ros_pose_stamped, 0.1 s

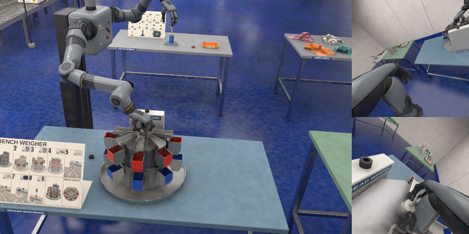R 550 -598 995, 1 1 -100, 99 14 1, 14, tips 18 25 108, 26 66 109, 6 45 63, -14 43 57. L 469 281 1313, 1 1 -100, -86 51 0, 69, tips 17 -4 124, 27 -89 125, 6 -89 125, -13 -40 67. Base. Camera 924 -1870 1865, -15 85 -51, 98 20 5
right_pose: {position: {x: 0.5500, y: -0.5981, z: 0.9949}, orientation: {x: 0.654, y: 0.757, z: 0.006, w: 0.001}}
right_gripper: {position: 0.0139}
right_thumb: {thumb_x: 0.0179, thumb_y: 0.0250, thumb_z: 0.1078}
right_index: {index_x: 0.0257, index_y: 0.0657, index_z: 0.1094}
right_middle: {middle_x: 0.0056, middle_y: 0.0450, middle_z: 0.0634}
right_ring: {ring_x: -0.0136, ring_y: 0.0432, ring_z: 0.0567}
left_pose: {position: {x: 0.4690, y: 0.2807, z: 1.3127}, orientation: {x: -0.496, y: 0.868, z: 0.003, w: 0.005}}
left_gripper: {position: 0.0691}
left_thumb: {thumb_x: 0.0170, thumb_y: -0.0036, thumb_z: 0.1237}
left_index: {index_x: 0.0274, index_y: -0.0892, index_z: 0.1249}
left_middle: {middle_x: 0.0056, middle_y: -0.0892, middle_z: 0.1246}
left_ring: {ring_x: -0.0131, ring_y: -0.0405, ring_z: 0.0667}
base: {forward: 0.0000, left: 0.0000, turn_left: 0.000}

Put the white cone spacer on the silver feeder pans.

right_pose: {position: {x: 0.5502, y: -0.5983, z: 0.9946}, orientation: {x: 0.654, y: 0.756, z: 0.006, w: 0.001}}
right_gripper: {position: 0.0000}
right_thumb: {thumb_x: 0.0179, thumb_y: 0.0270, thumb_z: 0.1068}
right_index: {index_x: 0.0247, index_y: 0.0617, index_z: 0.1074}
right_middle: {middle_x: 0.0056, middle_y: 0.0451, middle_z: 0.0637}
right_ring: {ring_x: -0.0135, ring_y: 0.0433, ring_z: 0.0567}
left_gripper: {position: 0.0694}
left_thumb: {thumb_x: 0.0171, thumb_y: -0.0037, thumb_z: 0.1236}
left_index: {index_x: 0.0276, index_y: -0.0889, index_z: 0.1248}
left_middle: {middle_x: 0.0056, middle_y: -0.0889, middle_z: 0.1246}
left_ring: {ring_x: -0.0132, ring_y: -0.0404, ring_z: 0.0668}
